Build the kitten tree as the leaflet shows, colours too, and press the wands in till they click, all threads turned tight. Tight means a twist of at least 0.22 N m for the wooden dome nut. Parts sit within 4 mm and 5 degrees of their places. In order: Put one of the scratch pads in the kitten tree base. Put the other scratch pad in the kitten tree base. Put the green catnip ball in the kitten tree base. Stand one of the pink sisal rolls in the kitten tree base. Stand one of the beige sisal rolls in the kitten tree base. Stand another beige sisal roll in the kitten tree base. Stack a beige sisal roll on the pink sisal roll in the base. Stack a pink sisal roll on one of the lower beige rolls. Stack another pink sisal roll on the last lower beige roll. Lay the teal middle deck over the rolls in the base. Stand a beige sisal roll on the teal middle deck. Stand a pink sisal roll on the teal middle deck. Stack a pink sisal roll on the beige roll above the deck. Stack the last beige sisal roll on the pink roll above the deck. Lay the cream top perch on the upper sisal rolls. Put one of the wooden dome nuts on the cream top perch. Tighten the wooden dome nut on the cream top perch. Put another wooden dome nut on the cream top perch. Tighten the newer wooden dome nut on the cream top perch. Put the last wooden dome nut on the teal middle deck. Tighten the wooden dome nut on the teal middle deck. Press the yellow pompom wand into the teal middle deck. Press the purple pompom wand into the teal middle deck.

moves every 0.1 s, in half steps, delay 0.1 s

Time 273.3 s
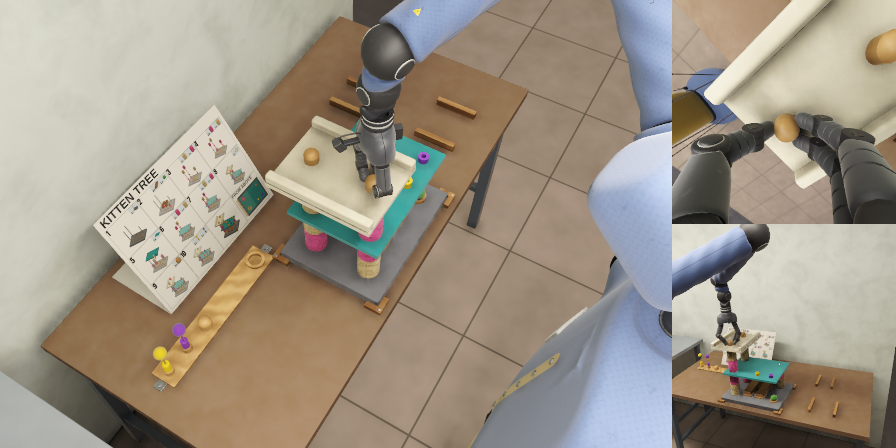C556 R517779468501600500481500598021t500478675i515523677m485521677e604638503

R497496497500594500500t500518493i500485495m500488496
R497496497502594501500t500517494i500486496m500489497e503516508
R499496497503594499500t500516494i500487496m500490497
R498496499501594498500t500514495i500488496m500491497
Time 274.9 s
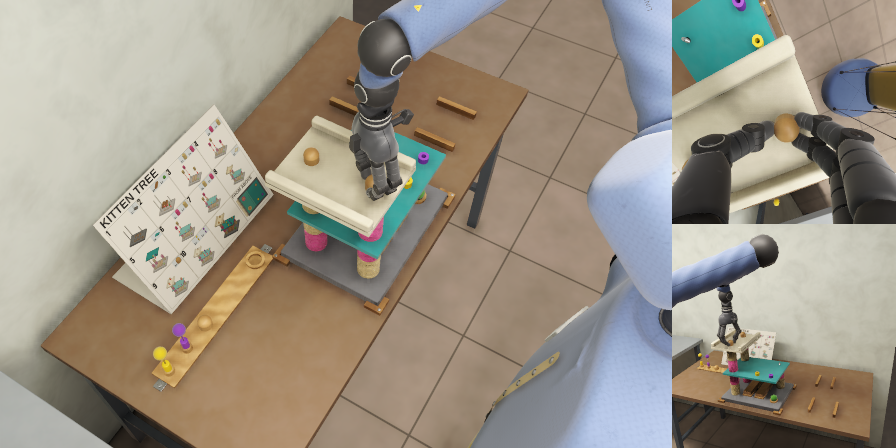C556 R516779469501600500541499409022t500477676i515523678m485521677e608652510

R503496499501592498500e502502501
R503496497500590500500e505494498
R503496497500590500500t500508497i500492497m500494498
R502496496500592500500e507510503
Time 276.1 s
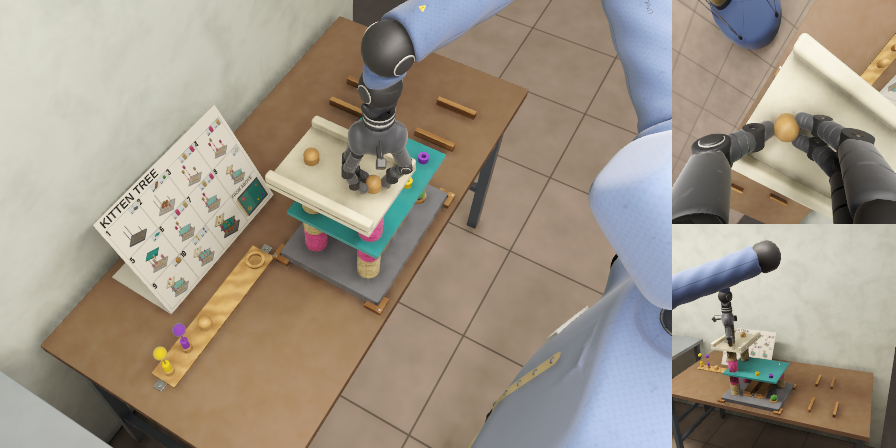C556 R518779469501600501401501511022t500478676i515523678m485521677e609657511

R500496496500594500500t500501500i500501500m500501500e505514504
R500496496500580500500t500499500i500502500m500502500
R500496496500542500500t500498500i500503500m500503500
Rt500497500i500504500m500504500
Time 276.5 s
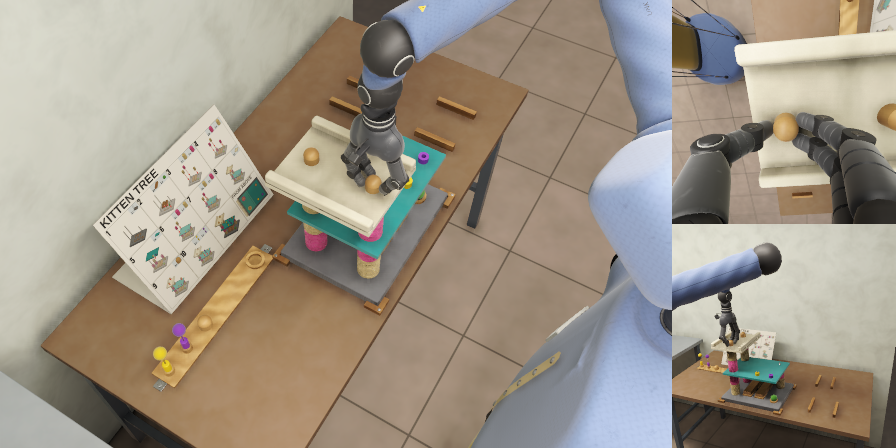C556 R518779469501600500426501567026t500475676i515525678m485522677e609659512

Rt500495500i500504500m500505500
Rt500495500m500505501
hold
R501498498500474500500e503498499
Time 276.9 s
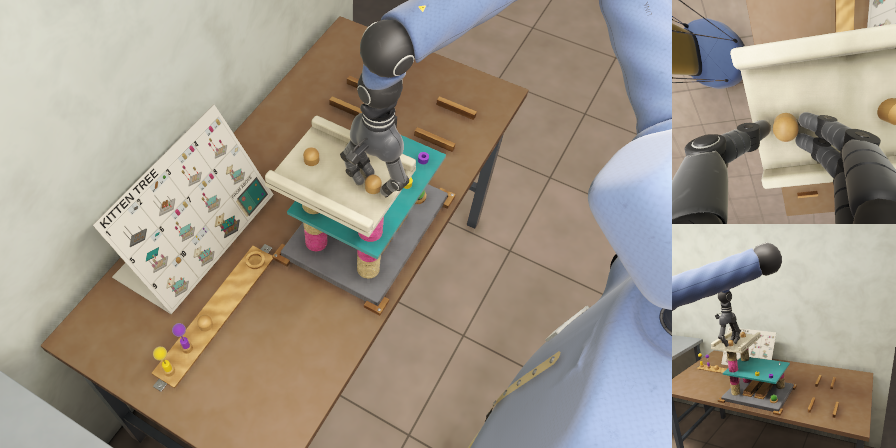C556 R518779469501600500427500568036t500470676i515529678m485528678e609660512

R501498498500436500500
R500496500500414500500m500501500e505492498
R500496500500410500500
R500496500500408500500e503490497
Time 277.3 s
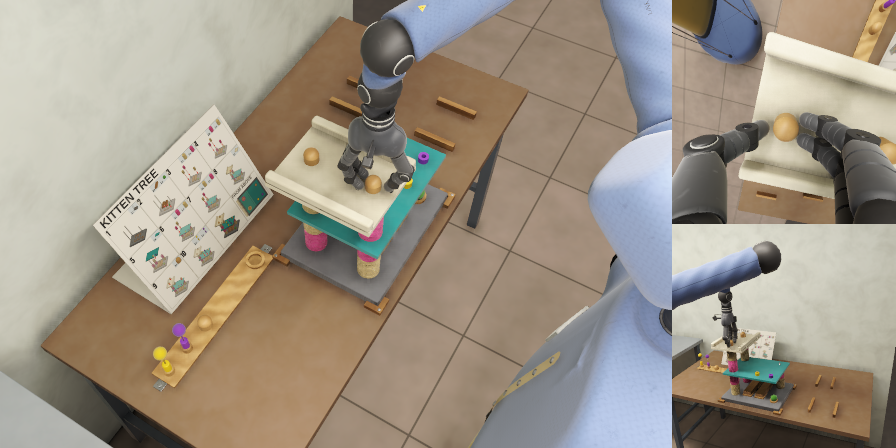C556 R518779469501600500403501525037t500469676i515529678m485529678e609658512

R499498497500408500500
R498498499500408500500
R498498499500408500500e503494499
R498496499500408500500
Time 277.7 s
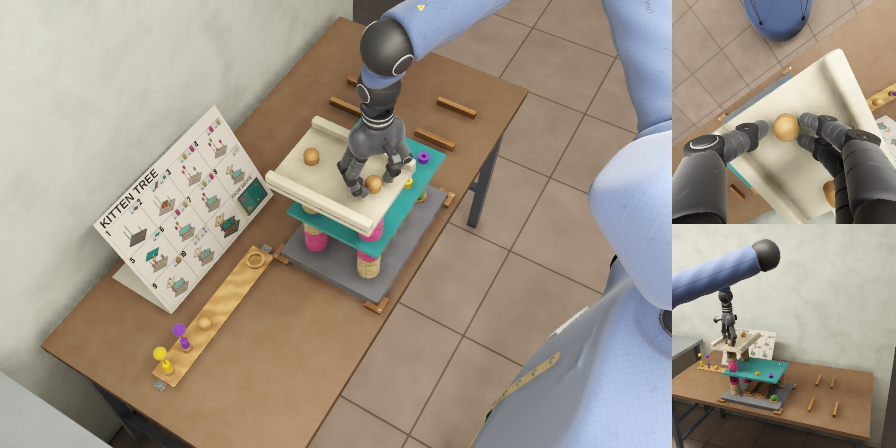C556 R517779469501600500407501464038t500469676i515529678m485529678e609656511

R497496497500406500500e499490497
R497496497500406500500
R497496497500408500500e499492497
R497498497500408500500
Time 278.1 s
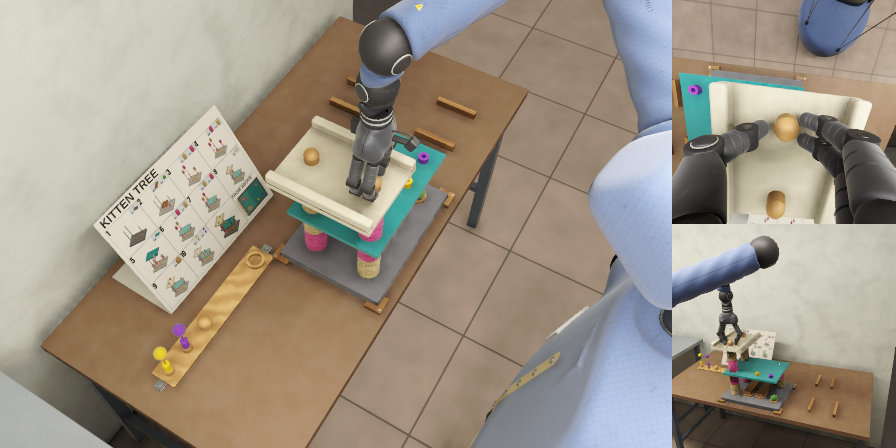C556 R517779470501600500461500408038t500469676i515529678m485529678e608653510

R498498495499410502500e500488496
R498496495499410502500
R498496495500406500500
R500498496500404500500e495492496
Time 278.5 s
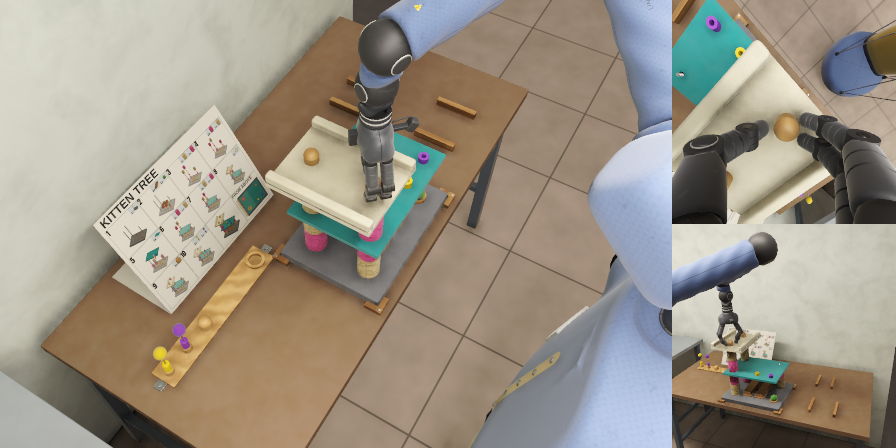C556 R516779469501600500529499404038t500469676i515529678m485529678e607650509

R500498496500404500500
R501496494500404500500e497490497
R499496493500404500500
R499496493499402502500e498488495
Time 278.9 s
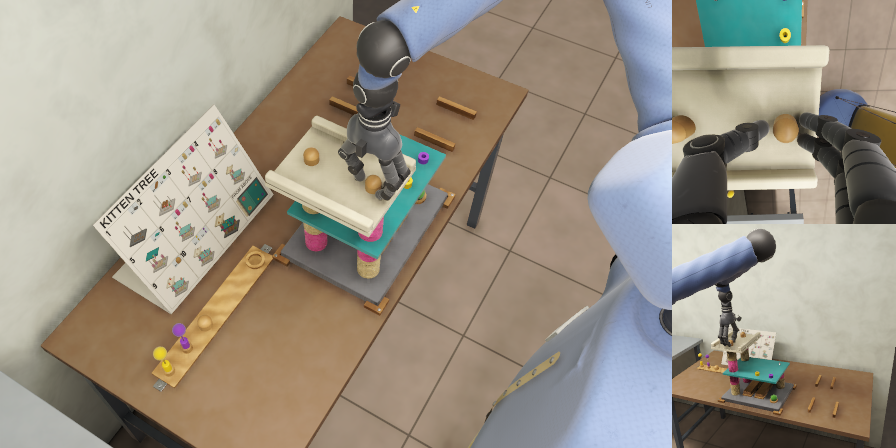C556 R516779469502600500586498449038t500469676i515529678m485529678e606647507

R501498494499404502500
R502498495500404500500e500490496
R502498496500402500500
R502496496500404500500e502488496
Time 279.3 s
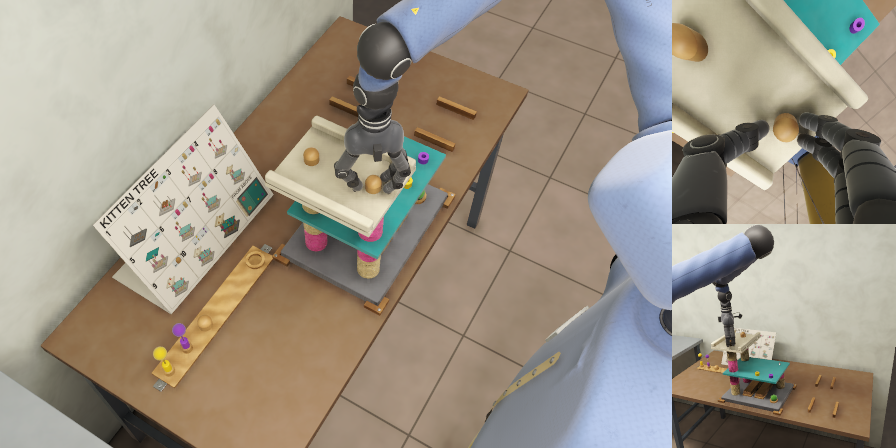C556 R516779468502600500598498521038t500469676i515529678m485529678e604644506

R502496495500404500500
R502498495499404502500e502488495
R504498495499406502500
R503496497500408500500t500504500i500496500m500495500
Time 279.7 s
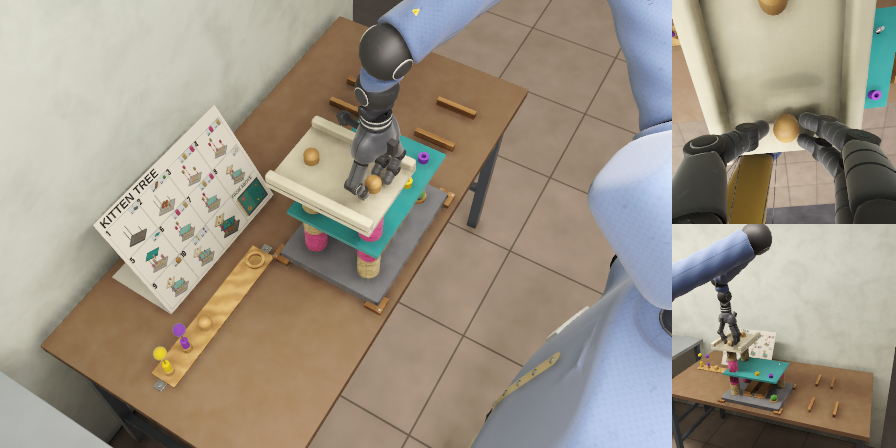C556 R517779468501600500558499581038t500469676i515529678m485529678e604641504

R502496496500408500500e498490495
R501498498500408500500t500504500i500496500m500495500
R503498499500408500500t500504500i500496500m500495500e502490496
R503496499500426500500t500501500i500499500m500499500e505504502
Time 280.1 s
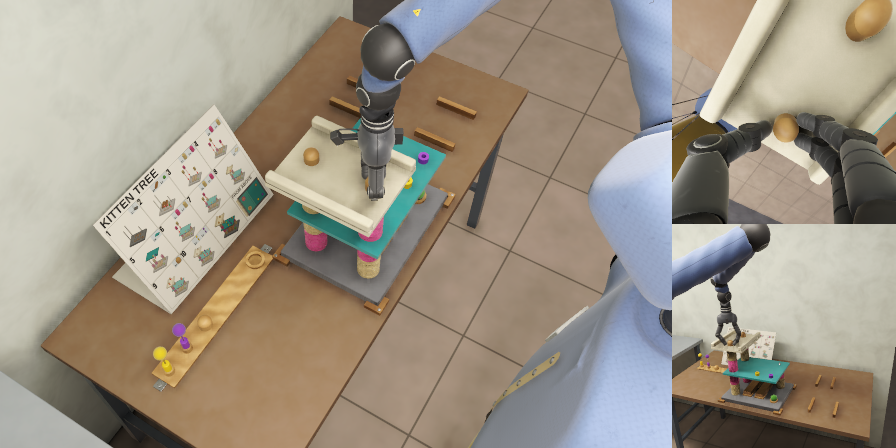C556 R517779468501600501492500600029t500473676i515525678m485524678e603638503

R502496496500494500500t500507498i500495498m500494498e513536519
R500498496500560500500t500515494i500488496m500488496
R499498497500588500500t500521492i500483494m500483494
R497498497500594500500i500485495m500487495
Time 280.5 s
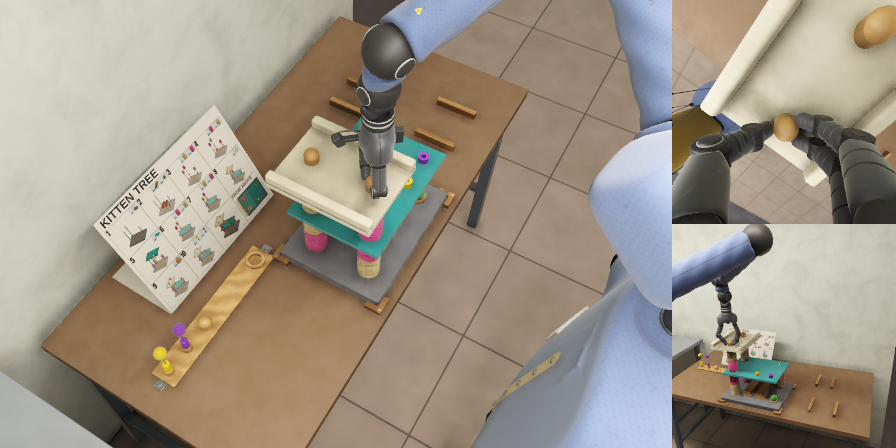C556 R518779468501600500491500600023t500476676i515523677m485521677e605642505

R497496497501594498500t500519493m500489496e501516507
R497496497503594499500t500517494i500487496
R496496498502592501500t500516494m500490497e505512504
R498496499500592500500t500515494i500488496m500491497
